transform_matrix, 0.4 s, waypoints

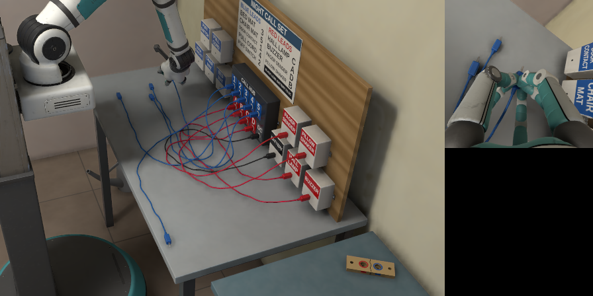R 537 302 91, 9 70 -70, 92 -34 -21, 7, tips 0 -10 142, 5 -2 140, 6 8 141, -3 14 143, -12 -9 144. Base. Camera -97 -1507 1201, 35 72 -60, 92 -40 5
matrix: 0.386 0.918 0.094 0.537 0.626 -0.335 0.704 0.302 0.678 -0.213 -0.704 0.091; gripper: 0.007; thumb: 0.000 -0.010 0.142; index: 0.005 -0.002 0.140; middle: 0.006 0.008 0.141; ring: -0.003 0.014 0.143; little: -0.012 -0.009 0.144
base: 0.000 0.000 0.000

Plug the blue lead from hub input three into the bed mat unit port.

matrix: 0.541 0.781 0.312 0.552 0.473 -0.589 0.655 0.280 0.695 -0.207 -0.688 0.102; gripper: 0.000; thumb: 0.000 0.002 0.134; index: -0.010 0.004 0.128; middle: -0.005 -0.008 0.127; ring: 0.006 -0.008 0.126; little: 0.009 0.005 0.127
